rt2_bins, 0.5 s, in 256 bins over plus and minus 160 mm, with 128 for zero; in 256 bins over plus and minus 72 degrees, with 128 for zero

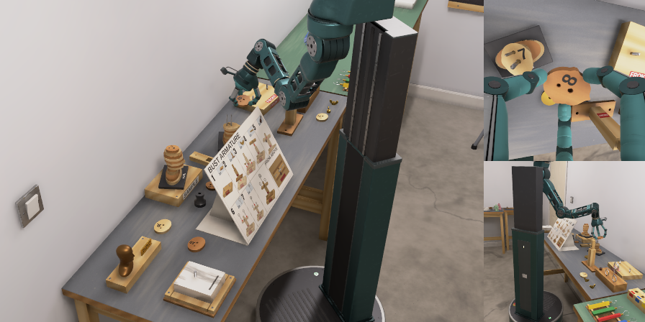R 148 -502 173, 1 -32 -95, -93 -34 11, 51, tips 0 -33 152, 30 17 152, -30 17 152. Base. Camera 945 1473 1409, -30 -75 -58, -93 37 0

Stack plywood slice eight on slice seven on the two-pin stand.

0 167 145 133 153 126 73 192 128 128 128 127 128 128 128 128 128 128 128 128
